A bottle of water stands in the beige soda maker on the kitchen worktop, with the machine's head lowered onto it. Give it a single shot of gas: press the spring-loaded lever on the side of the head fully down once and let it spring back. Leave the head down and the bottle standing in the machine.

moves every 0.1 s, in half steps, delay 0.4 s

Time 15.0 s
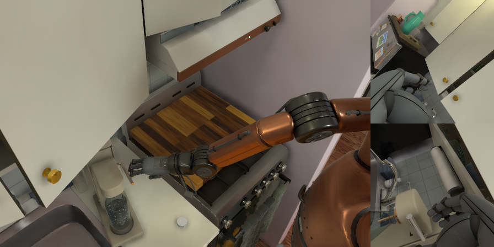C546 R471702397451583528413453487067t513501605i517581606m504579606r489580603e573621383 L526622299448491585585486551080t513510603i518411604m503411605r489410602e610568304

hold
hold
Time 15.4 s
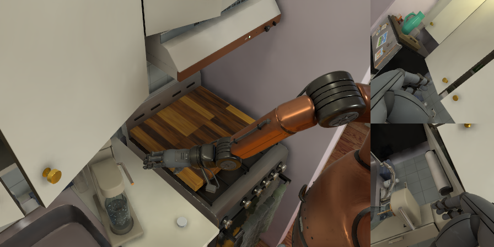C546 R486695396451583528413453487081t513489603i517588604m504589605r489590602e579610381 L527622299448491585585486551080t513510603i518411604m503411605r489410602e610568304

hold
R500498500
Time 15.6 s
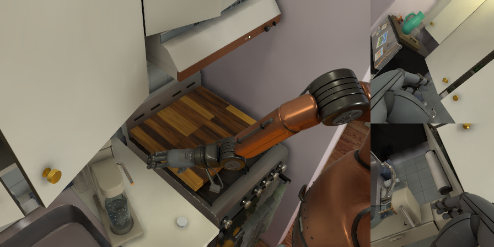C546 R486696396451583528413453487081t513489603i517588604m504589605r489590602e579610381 L527622299448491585585486551080t513510603i518411604m503411605r489410602e610568304

hold
hold
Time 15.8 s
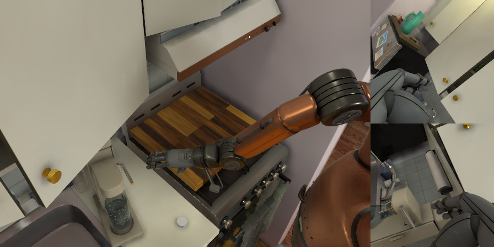C546 R486696397451583528413453487081t513489603i517588604m504590605r489590602e579610381 L527622299448491585585486551080t513510603i518411604m503411605r489410602e610568304

hold
hold
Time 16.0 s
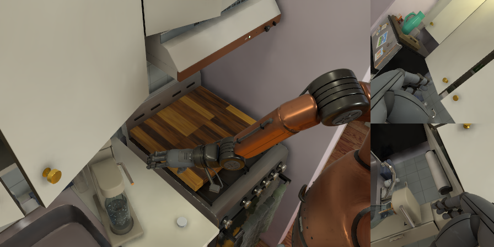C546 R486696397451583528413453487081t513489603i517588604m504590605r489590602e579610381 L527622299448491585585486551080t513510603i518411604m503411605r489410602e610568304

hold
hold
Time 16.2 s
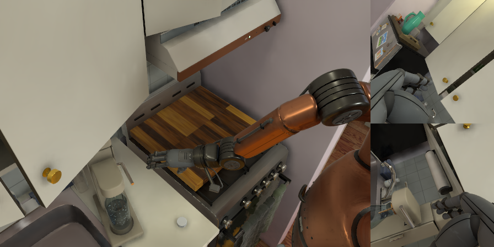C546 R486695397451583528413453487081t513489603i517588604m504590605r489590602e579610381 L527622299448491585585486551080t513510603i518411604m503411605r489410602e610568304

hold
hold
